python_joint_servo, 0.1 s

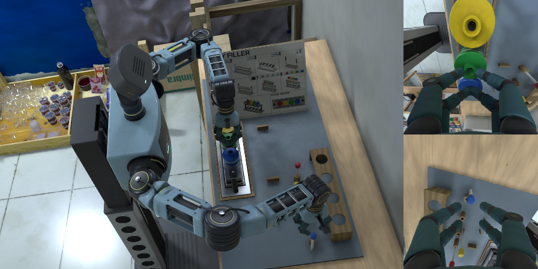R joints 105 46 -119 79 -76 75 14, 551 -299 175, 0 0 -100, -97 -25 0, 30, tips 18 -23 131, 19 23 131, -19 24 131, -19 -24 131. L joints 74 45 -77 132 -94 85 84, 328 63 205, -4 -23 -97, 100 0 -4, 15, tips 18 14 130, 19 -16 131, -19 -5 127, -19 5 127. Torso joints 741. Base. Camera 335 -988 1601, -6 62 -79, 99 -8 -14
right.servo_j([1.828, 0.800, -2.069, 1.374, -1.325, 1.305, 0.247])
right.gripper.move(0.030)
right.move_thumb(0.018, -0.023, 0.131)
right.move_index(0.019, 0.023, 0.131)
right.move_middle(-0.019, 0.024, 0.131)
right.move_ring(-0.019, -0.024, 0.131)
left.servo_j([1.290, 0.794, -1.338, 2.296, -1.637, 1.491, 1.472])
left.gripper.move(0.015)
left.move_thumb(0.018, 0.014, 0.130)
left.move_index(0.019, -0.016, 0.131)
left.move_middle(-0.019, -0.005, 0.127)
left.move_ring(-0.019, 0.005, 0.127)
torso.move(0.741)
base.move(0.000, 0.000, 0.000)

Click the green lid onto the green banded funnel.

right.servo_j([1.828, 0.799, -2.069, 1.373, -1.325, 1.305, 0.247])
left.servo_j([1.277, 0.798, -1.349, 2.296, -1.656, 1.480, 1.466])
left.gripper.move(0.000)
left.move_thumb(0.018, -0.005, 0.121)
left.move_index(0.019, 0.015, 0.113)
left.move_middle(-0.019, 0.014, 0.116)
left.move_ring(-0.019, -0.014, 0.116)
